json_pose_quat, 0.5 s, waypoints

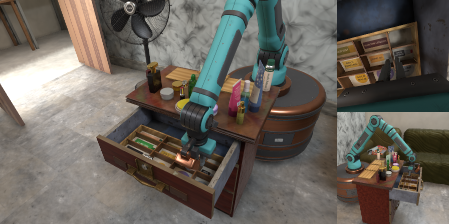R 821 176 515, -8 -2 -100, -29 96 0, 14. Camera 1217 555 1152, -47 -65 -59, -77 63 -8
{"arm": {"position": [0.821, 0.176, 0.515], "rotation": [0.043, 0.146, -0.988, 0.006], "gripper": 0.014}}

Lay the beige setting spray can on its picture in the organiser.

{"arm": {"position": [0.816, 0.175, 0.535], "rotation": [0.047, 0.145, -0.988, 0.007]}}
